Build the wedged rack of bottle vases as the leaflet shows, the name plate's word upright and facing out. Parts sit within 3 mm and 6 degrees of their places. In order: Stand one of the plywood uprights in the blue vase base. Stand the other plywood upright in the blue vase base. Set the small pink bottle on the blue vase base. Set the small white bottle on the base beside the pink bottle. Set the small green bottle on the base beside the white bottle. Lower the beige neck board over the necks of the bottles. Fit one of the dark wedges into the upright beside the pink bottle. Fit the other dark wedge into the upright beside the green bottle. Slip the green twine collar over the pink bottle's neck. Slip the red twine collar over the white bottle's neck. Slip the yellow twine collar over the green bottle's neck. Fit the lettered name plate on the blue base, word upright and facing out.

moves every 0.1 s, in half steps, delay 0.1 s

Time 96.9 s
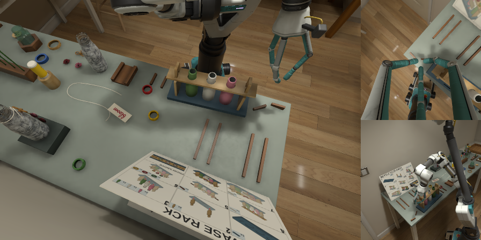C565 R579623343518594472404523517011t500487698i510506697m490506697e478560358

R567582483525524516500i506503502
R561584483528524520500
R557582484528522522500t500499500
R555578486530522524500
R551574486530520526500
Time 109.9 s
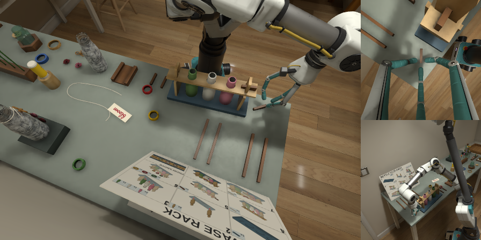C565 R579653340478597494526511596024t500482699i516509699m484509699e510558359

hold
hold
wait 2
R500516502
R500534504
R500546504502500500500
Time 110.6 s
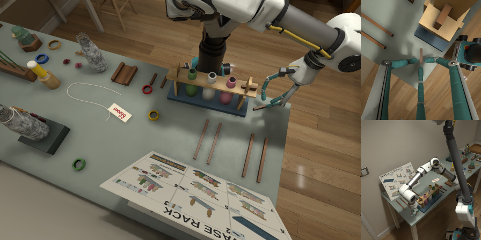C565 R579655340478597494526512596024t500482699i516509699m484509699e510558359

R500544504
R500530502
hold
hold
Rt500503500i498499500m501499500
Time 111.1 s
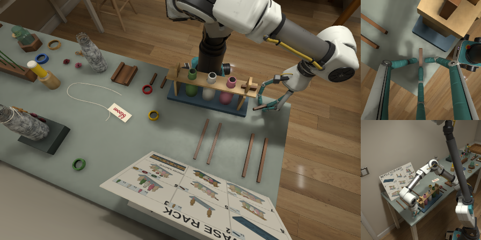C565 R579661340478597495526511596024t500482699i516509699m484509699e511561357

Rt500502499m502499499
Rt500506498i492495498m508496498
Rt500506498i492495497m508496498
Rt500499501i501500501m498501501
Rt500498501i501500501m498501501
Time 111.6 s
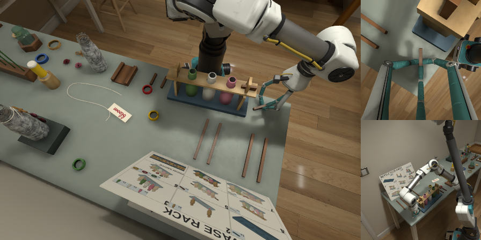C565 R579661340478597495526511596011t500487698i510506698m490506698e511561357

Rt500503499i495497499m504498499
Rt500504499i494497498m505497499
Rt500499501i502501501m499501501
Rt500500501i499499500m500500501
Rt500504499i494496498m506497498
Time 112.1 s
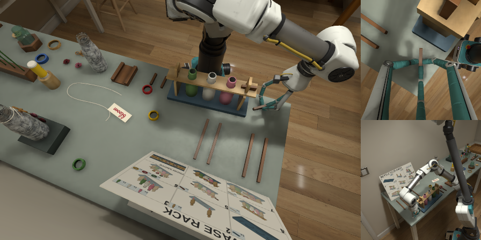C565 R579661340478597495526511596012t500487699i510506699m490506699e511561357

Ri494497498
Ri496498499m503498499
Ri496497499
hold
Rm504498499
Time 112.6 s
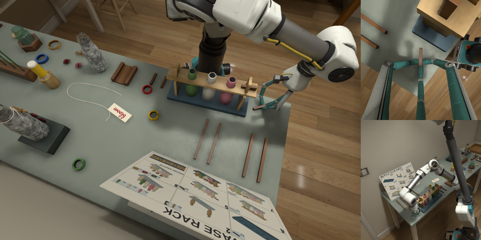C565 R579661340478597495526511596008t500488699i508505699m491505698e511561357

Ri496496498
hold
Rt500504499
Ri495496498
Rm504497499
hold
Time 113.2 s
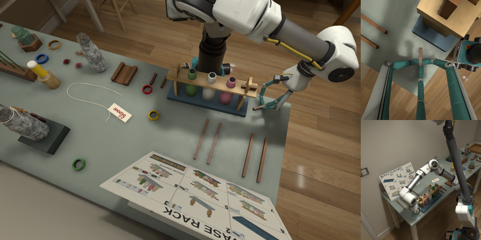C565 R579661340478597495526511596008t500488699i508505698m492505698e511561357

Rm504497498
Rt500505499i495495498
hold
R502480502500498500500
R502450502500494500500t500505498
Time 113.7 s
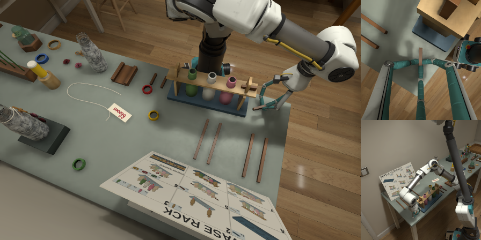C565 R579661340478597495526511596008t500488699i508504699m492504698e511561357

R502418502498484500500i494495497m505497498e488470521
R500398504498472500500e482464525
R500388504498462500500e478464526
R500388504500456500500e476468524
R498390504500454500500
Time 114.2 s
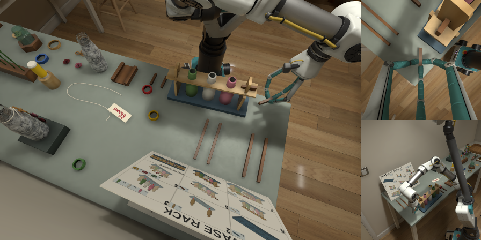C565 R579643340480597490509512599007t500488699i508504698m492504698e506553362

R492396507500454500500
R481406512500454500500e459486509
R469418512500454500500e445502494
R455432516498454500500e433506493
R443446518498454500500
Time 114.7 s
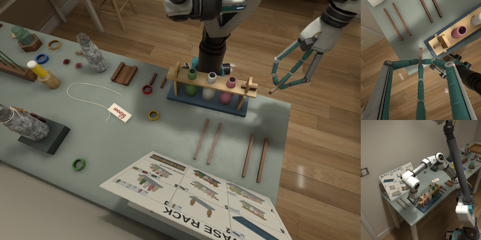C565 R576622342485598484474512596007t500488699i508504698m492504698e496550365

R432458523500454500500
R418470526500454500500i495494498
R408482529500454500500
R398492530500454500500
R394496532502456500500e373534516
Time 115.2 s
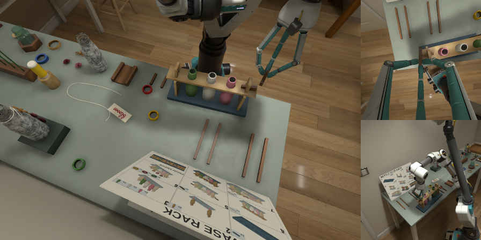C565 R559615346493597479443513581007t500488699i508504699m492504698e473552366

R392498532502456500500
R392498532500454500500
R392498534500454502500
R394498532500454502500i494494497m504497499
R394498532502454500500e385568543
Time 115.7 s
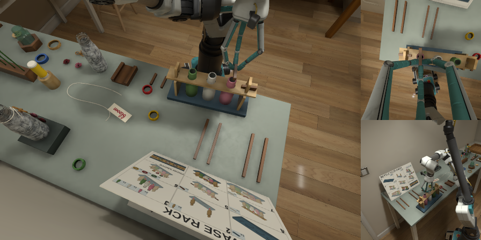C565 R535615352501597478418514556007t500488699i508504699m492504698e445563372

R394498532502454500500e388572551
R392498532502454500500e390578559
R392498532500454500500e395582566
R392498530500456500500
R394498530500456500500
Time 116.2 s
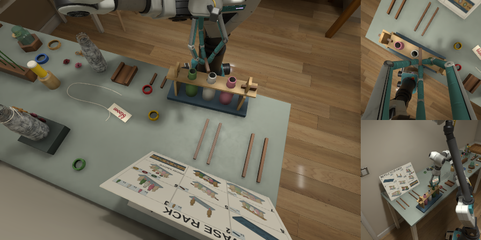C565 R512615359510597480404515525007t500488699i508504698m492504699e422579386

R394498530500454502500
R394498530500454502500
R394498532500454502500
R400504530500454500500
R412516527502454500500
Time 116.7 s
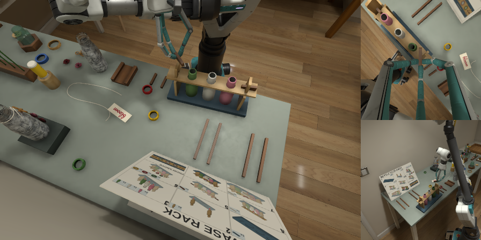C565 R488615365516597484402515491007t500488699i508504698m492504699e407597402

R435538519502454500500
R465562511502456502500
R492574503500464502500
R516568497500476502500
R522546496
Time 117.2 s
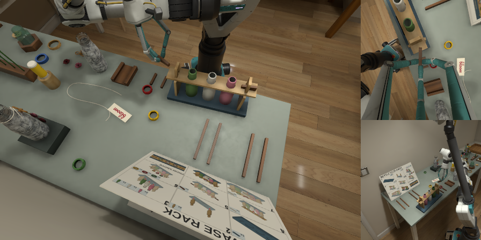C565 R478626368521597491409515461007t500488699i508504698m492504699e402608413

R518522499
hold
hold
hold
hold
hold
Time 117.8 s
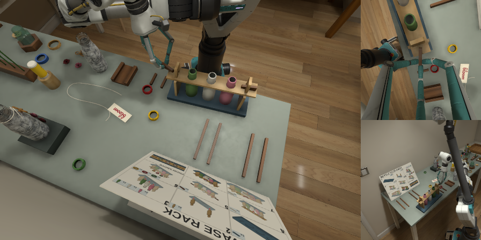C565 R480631368520598491410515458007t500488699i508504698m492504699e402608412

hold
R510500499500502500500
R516502497500504500500
R518504499500504500500
R514502503t500506498m503498498
R511498507500500500500
R509496507500494500500
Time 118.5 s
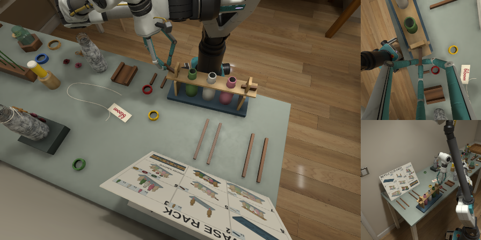C565 R483632367520598491410515460007t500488699i508504698m492504698e403607411

R504498502500484500500
R502498494500476500500
R501498488500470500500
R501498486500466500500e504500498
R505498484500466500500e504496496
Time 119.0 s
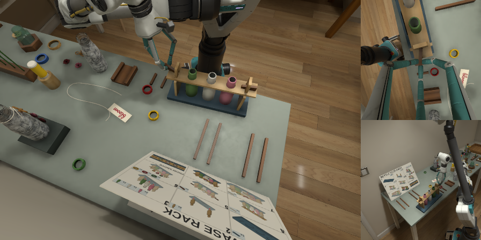C565 R483631366521598494416515447007t500488699i508504698m492504698e403607409

R507498483500468500500
R513498485498474500500
R517498489498480500500
R519498492
R520500494
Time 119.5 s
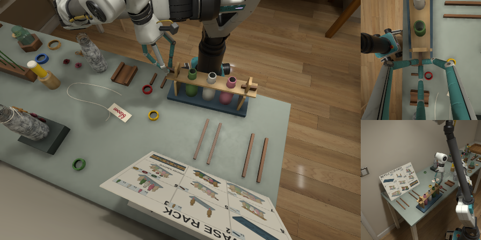C565 R485632363522597498429515431007t500488699i508504698m492504698e404605405

R516500497
R514498499
hold
hold
R500498502
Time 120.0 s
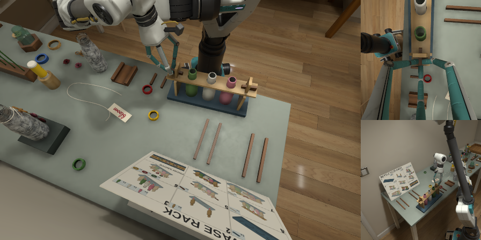C565 R488632362522597499430515430007t500488699i508504698m492504698e405604403

R498498504
hold
hold
hold
Rm502498499
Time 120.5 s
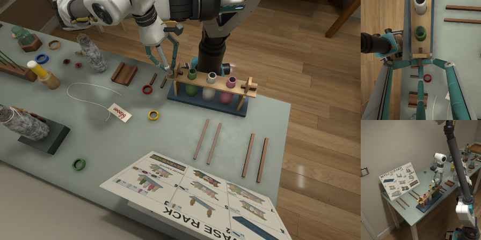C565 R487632362522597499430515430008t500488699i508504698m492504698e405604404

hold
hold
Rt500503499i496496498m500499500
hold
Rt500504499
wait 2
Rt500502499i498498499
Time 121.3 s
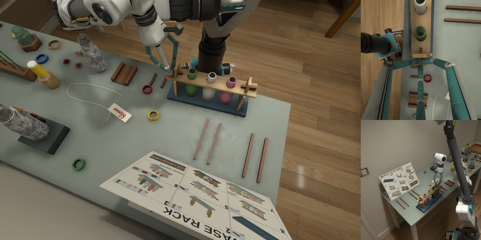C565 R487632363522597499430515430008t500487699i508504698m491504698e405604404

Rt500500499i500500501m501500500
Rt500499500i501500500m499501500
Rt500498500i501501500m498501500
Rt500498500i502501499m497501500
Rt500498500m497501500
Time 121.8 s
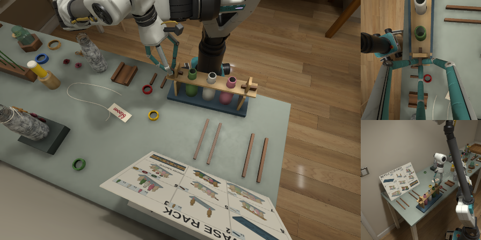C565 R487632363522597499430515430012t500485699i509505699m490505698e405604404

Ri504502500m497502500
Rt500499501i504502501m497502501
Ri503502501m498502501
hold
Ri501501500
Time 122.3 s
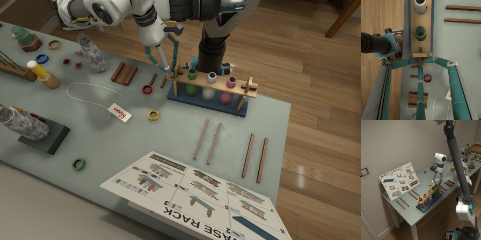C565 R487632363522597499430515431021t500483700i515508699m486508699e405604404

hold
Rt500499500
Rm499501500
R500494502t500498500i502501500m498502500
R496476504t500498500
R490454505
R487444507
R485446507
R489464507
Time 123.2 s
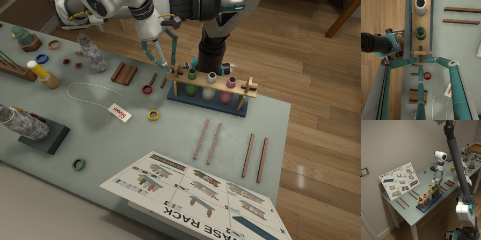C565 R485625363522597498430515431026t500481700i516509699m484510699e406602403

hold
hold
hold
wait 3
R502498502
R502500500e497496512
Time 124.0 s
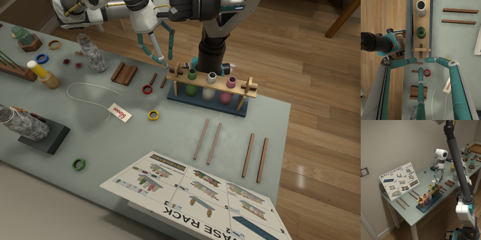C565 R484622363522597499430515430026t500480700i516509699m484510699e406602403

Re497490518
Re494484523
R502500504e494482527
R502500502502500500500e492476531
Re493470535
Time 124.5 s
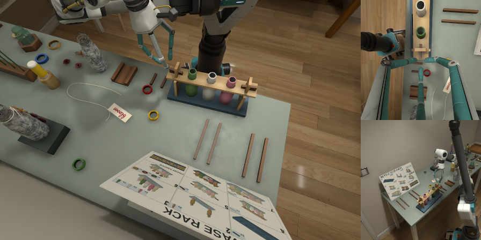C565 R484622363522597499430515430026t500480700i516509699m484510699e405597406

Re493466535
Re493466535
Re493466535
R502498502498500500500e494468531
R502498502e494470529
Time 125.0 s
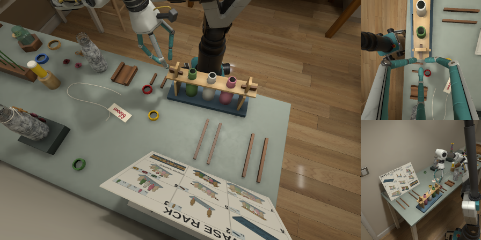C565 R484622363522597500430516431026t500480700i516509699m484510699e404589413

Re494472527
R502496504e496476522
R502496504e497484516
R502496502e497492510
hold
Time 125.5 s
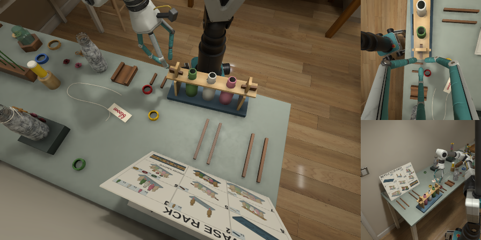C565 R484622363522597499430516431026t500480700i516509699m484510699e404584416

hold
hold
R502492502
R502474504
R502452504
R502430502
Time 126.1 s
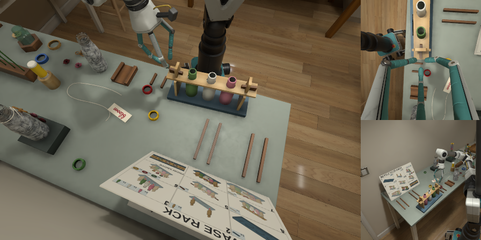C565 R484620363522597499430516431026t500480700i516509699m484510699e404582415

R502418502
R502424502
R502440502
R502464504
hold
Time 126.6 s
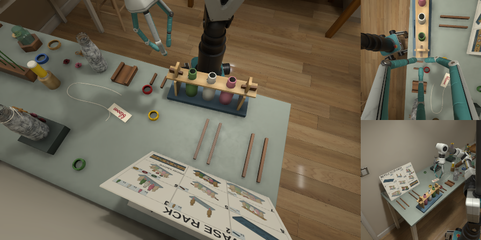C565 R484606363523597499430516431026t500480700i516509699m484510699e406578411

hold
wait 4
R502496502
R502496496500504500500
R499496488502512500500
R494496478502524500500
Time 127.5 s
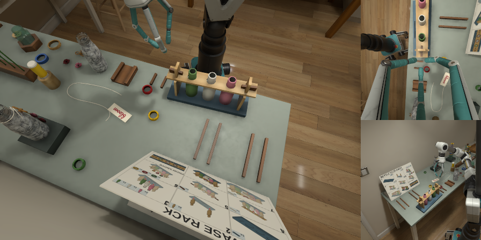C565 R484604363523597499429516431026t500480700i516509699m484510699e407577411

R489494467504536500500
R484494455506546500500
R480494445508556499500
R473496436510568497500
R466496428510578497500
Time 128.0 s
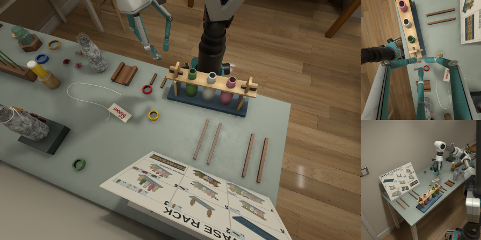C565 R480604353522597497411519458026t500480700i516509699m484510699e408577408

R460498421512586497500
R455500415514594497500
R449504412516600497500
R441508410516606497500
R435512411516612497500e510508473
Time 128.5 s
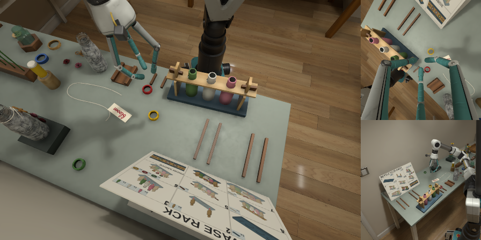C565 R470604335521597493406523526026t500480700i516509699m484510699e410576403

R429516413516616497500e512510471
R425522416518620497500e516510469
R420526420518620499500e516506471
R418530428518620499500e516506471
R417534436516620499500e514508473
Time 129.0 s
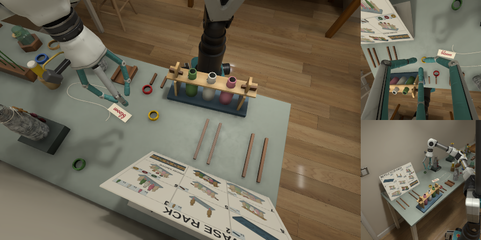C565 R453609315516598490462515591026t500480700i516509699m484510699e413577397

R415538442516618501500e516512471
R416540450514614501500
R419540460514610503500
R423540468512604503500
R428538476512598503500
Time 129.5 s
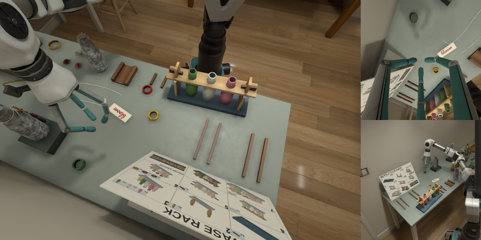C565 R434619303508599493546503589026t500480700i516509699m484510699e416579391

R434538481510588505500
R441534487510580505500
R449530494508570505500
R456526497506560506500e511514483
R466522499504548506500e511514481
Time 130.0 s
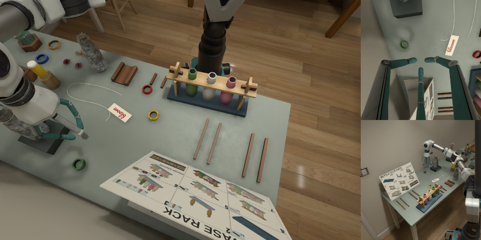C565 R420627300503600498589499545026t500480700i516509699m484510699e419580388

R474516500504536504500
R484510503502524504500
R492504503500514502500
hold
hold
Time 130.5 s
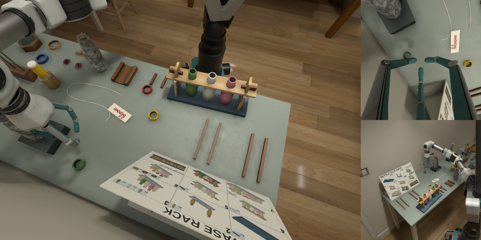C565 R415630299500600500597500524026t500480700i516509699m484510699e419581387

R502496504
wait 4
R502496504
hold
hold
R493524485t500494500i505503500m495503500
R481554463t500489500i510506500m490506500
R470584444t500488500i511507500m489506500
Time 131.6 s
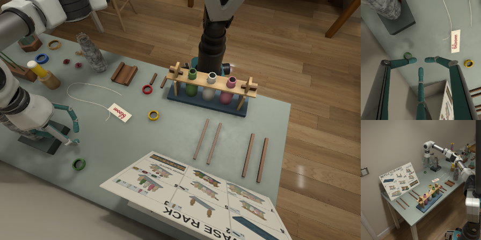C565 R414632298500600500597500523033t500477700i519511699m481511699e421582384

R465594437
R467588442
R474570454
R484542473
R495518490
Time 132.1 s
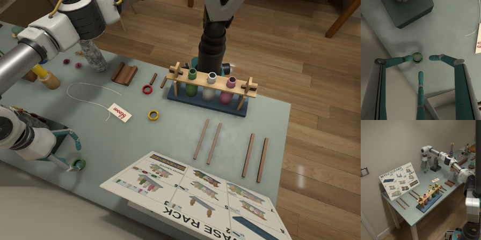C565 R406651285501600500597499523053t500467700i529517699m472516699e434587371

hold
hold
hold
hold
hold
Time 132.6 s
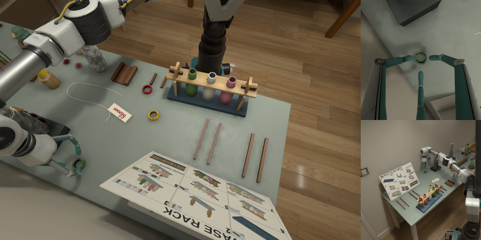C565 R406653284500600500597500523053t500467700i529517699m472516699e434587370

hold
hold
R505496508
hold
hold
R505496508
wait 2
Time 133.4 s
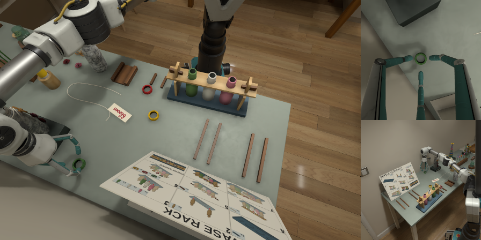C565 R406653284500600500597500523053t500467700i529517699m472516699e433587371

hold
R504516506
R502534506
R503546508
R503544508
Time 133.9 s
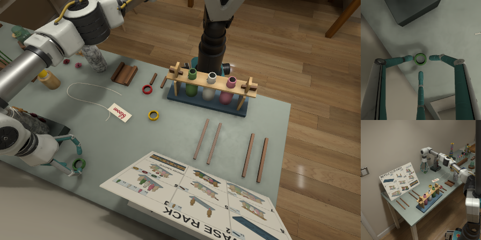C565 R406657284500600500597500523053t500467700i529517699m472516699e433590371

R502528506
hold
hold
R504498506t500503500i498499500m502499500
hold
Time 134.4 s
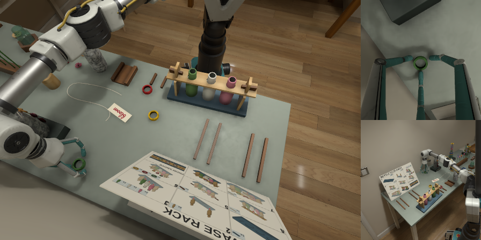C565 R406662285500600500597500523051t500469700i528516699m472516699e432592372

Ri498498500m503498500
Rt500501500i500499500m501499500
Rt500503500i498499500m502499500
hold
Ri498499500m503499500
Rt500502500i498499500m503498500
Rt500503500i497498500m503498500
Rt500505500i497498500m504498500
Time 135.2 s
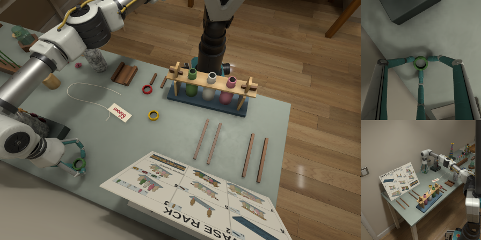C565 R406662285500600500597500523041t500474700i524514699m477513699e432592372

Rt500501500i497498501m499500500
Rt500501499i500500501m501499499
Rt500503499i498499499m503497499
hold
hold
